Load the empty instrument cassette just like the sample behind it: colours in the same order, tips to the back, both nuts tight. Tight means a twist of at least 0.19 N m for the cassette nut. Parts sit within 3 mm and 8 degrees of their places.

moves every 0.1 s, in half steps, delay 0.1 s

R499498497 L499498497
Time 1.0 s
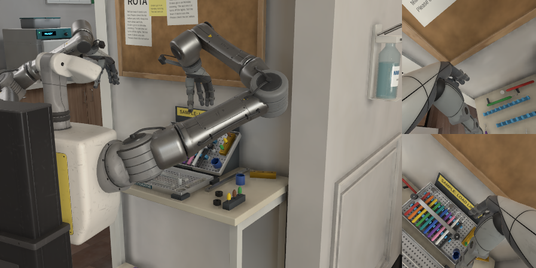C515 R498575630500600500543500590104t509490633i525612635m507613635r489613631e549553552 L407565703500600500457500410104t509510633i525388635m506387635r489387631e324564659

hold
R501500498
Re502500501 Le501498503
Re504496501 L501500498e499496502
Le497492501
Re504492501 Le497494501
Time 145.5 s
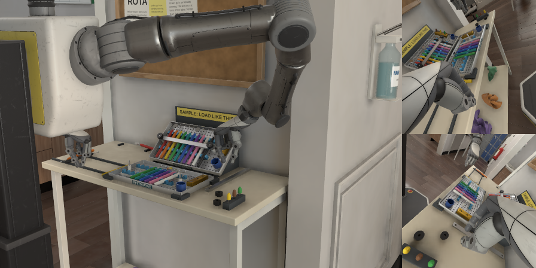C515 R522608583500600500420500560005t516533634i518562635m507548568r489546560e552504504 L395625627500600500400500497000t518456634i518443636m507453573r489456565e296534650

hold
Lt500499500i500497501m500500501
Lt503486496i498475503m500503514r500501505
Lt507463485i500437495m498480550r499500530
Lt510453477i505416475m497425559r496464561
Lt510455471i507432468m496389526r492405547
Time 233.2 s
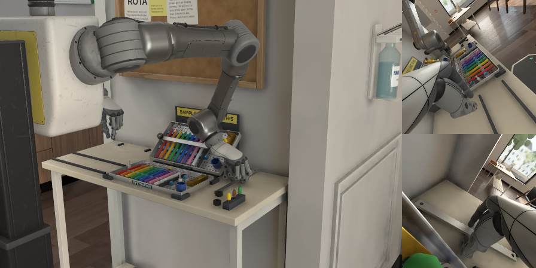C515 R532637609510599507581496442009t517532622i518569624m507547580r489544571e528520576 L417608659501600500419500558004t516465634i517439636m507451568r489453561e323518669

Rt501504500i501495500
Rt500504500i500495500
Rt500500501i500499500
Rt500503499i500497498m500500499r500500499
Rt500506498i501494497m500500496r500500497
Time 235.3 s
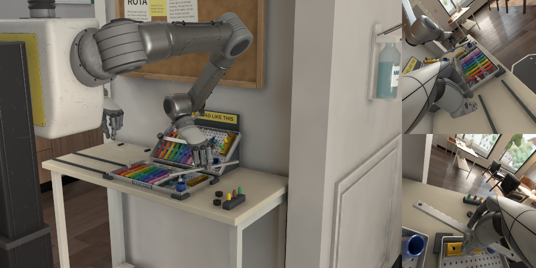C515 R501622603514599501537495407004t517537622i519564623m507548568r488547560e524515581 L417608659501600500419500558004t516465634i517439636m507451568r489453561e323519669

R373502555501590503500
R375500554501592503500
R382500552501586503500
R395500546501576503500
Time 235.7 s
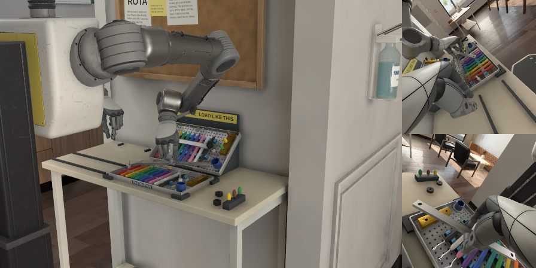C515 R473622616511599491467495406004t517537622i519564623m507548568r488547560e514530588 L417608659501600500419500558004t516465634i517439636m507451568r489453561e323519669

R420504535503560503500
R450510521503538503500
R478512509501518503500
hold
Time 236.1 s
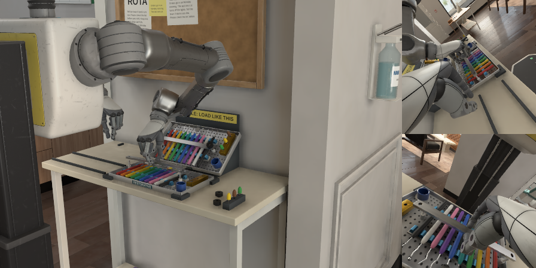C515 R461623621508599489442495419004t517537622i519564623m507548568r488547560e511534589 L417608659501600500419500558004t516465634i517439636m507451568r489453561e323519669

R499500497502502501500
hold
R499498497502500501500
hold
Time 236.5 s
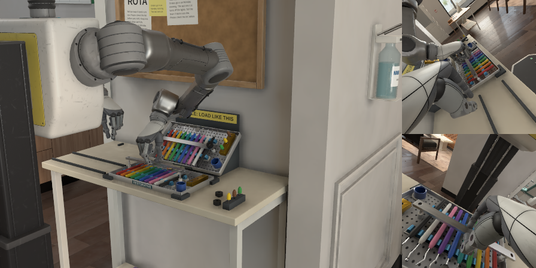C515 R461624622507599489441495420004t517537622i519564623m507548568r488547560e511536589 L417608659501600500419500558004t516465634i517439636m507451568r489453561e323519669

R499500496501502503500
R500500494503504503500
R498502493504504501500
R499500496504502501500
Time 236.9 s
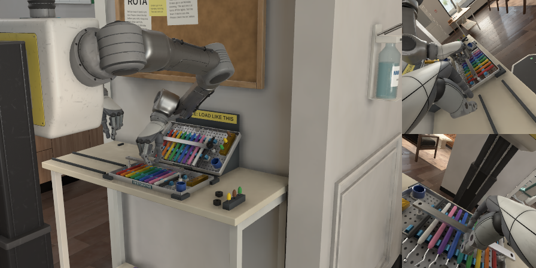C515 R460624621506599490439496421004t517537622i519564623m507548568r488547560e512536588 L417608659501600500419500558004t516465634i517439636m507451568r489453561e323519669

hold
hold
hold
R499498496
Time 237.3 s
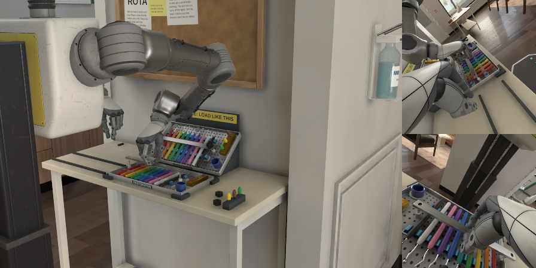C515 R460624621505599491439496421004t517537622i519564623m507548568r488547560e513536588 L417608659501600500419500558004t516465634i517439636m507451568r489453561e323519669

hold
R501502496498500499500
R501504496
R499510496498502499500
R499514496
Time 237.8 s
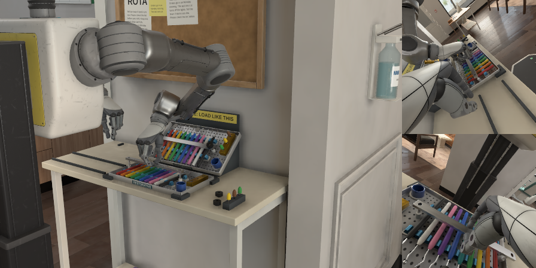C515 R460626621506599490439496421004t517537622i519564623m507548568r488547560e512537588 L417608659501600500419500558004t516465634i517439636m507451568r489453561e323519669

R501518496500500500500
R501518498
R501516498
R501510498
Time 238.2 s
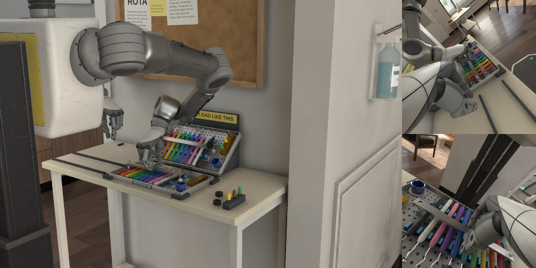C515 R460629621506599490439495421004t517537622i519564623m507548568r488547560e511539588 L417608659501600500419500558004t516465634i517439636m507451568r489453561e323519669

hold
R499500496
R499498496
hold
